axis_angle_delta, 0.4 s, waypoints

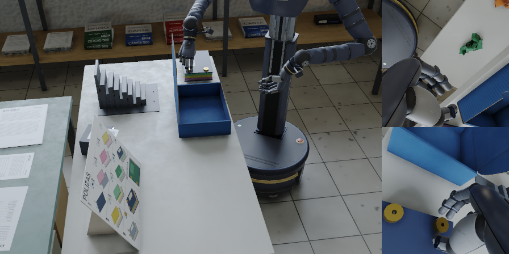R 311 -350 868, 0 -1 -100, 97 23 0, 33, tips 15 23 124, 24 71 125, 6 71 125, -10 42 60, -22 40 54. L 389 41 906, 33 -92 -21, 7 -20 98, 24, tips 15 -28 124, 21 -66 125, 4 -66 125, -12 -67 122, -28 -69 109. Base. Camera 2096 474 2046, -71 -33 -62, -41 91 -2

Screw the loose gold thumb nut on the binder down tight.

right position: 0.1 0.0 0.0; rotation: 0.01 0.00 1.00 48.4; gripper: 3.4; thumb: 0.0 -0.1 0.0; index: 0.0 0.1 0.0; middle: 0.0 0.0 0.0; ring: 0.0 -0.1 0.5; little: 0.1 -0.1 0.5
left position: 0.0 0.0 -0.1; rotation: -0.39 -0.36 -0.85 0.4; gripper: 2.4; thumb: 0.0 0.0 0.0; index: 0.0 0.0 0.0; middle: 0.0 0.0 0.0; ring: 0.0 0.0 0.0; little: 0.0 0.0 0.0
base: 0.0 0.0 0.0
